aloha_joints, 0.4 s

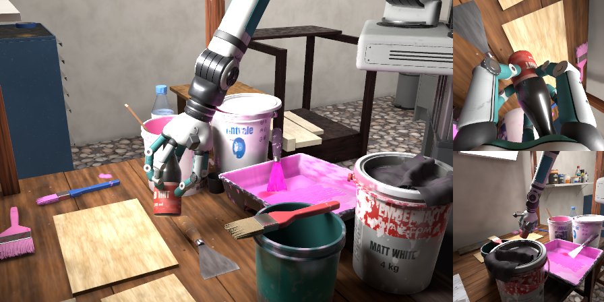R joints -50 56 92 -31 8 111, 500 504 131, 32 28 -90, 83 -53 14, 57, tips 0 -35 145, 30 -9 145, 22 30 146, -22 29 146, -29 -10 144. Torso joints 807. Camera 125 1273 544, 29 -88 -38, -95 -31 0
[-0.879, 0.969, 1.612, -0.534, 0.144, 1.934, 0.36, 0.000, -0.035, 0.145, 0.030, -0.009, 0.145, 0.022, 0.030, 0.146, -0.022, 0.029, 0.146, -0.029, -0.010, 0.144, 0.807]

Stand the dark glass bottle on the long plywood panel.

[-0.888, 1.053, 1.454, -0.719, 0.256, 1.736, 0.26, 0.000, -0.010, 0.134, -0.002, -0.001, 0.126, -0.002, -0.001, 0.125, 0.004, 0.000, 0.125, 0.000, 0.001, 0.127, 0.807]
